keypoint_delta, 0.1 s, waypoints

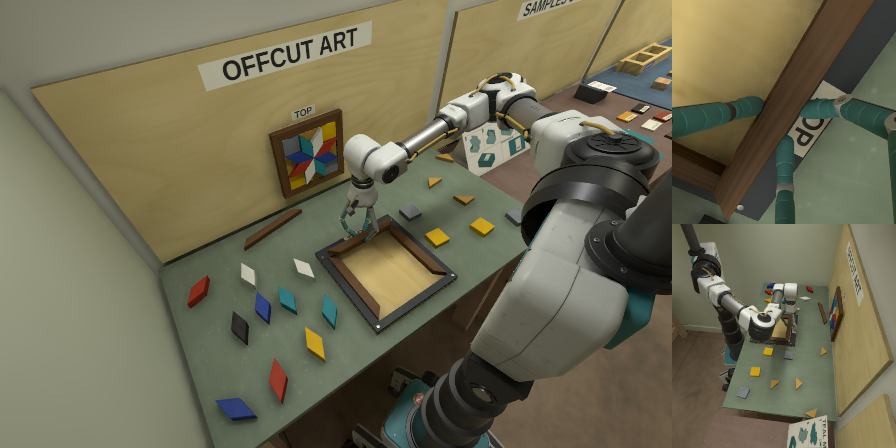R 45 730 641, 0 100 0, -55 0 83, 31, tips 0 -25 200, 17 11 199, -17 11 199. Base. Camera 788, -4 73 68, 100 5 0

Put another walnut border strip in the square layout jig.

R499507501492501513508501488t500506499i499497500m500495499 B500500500
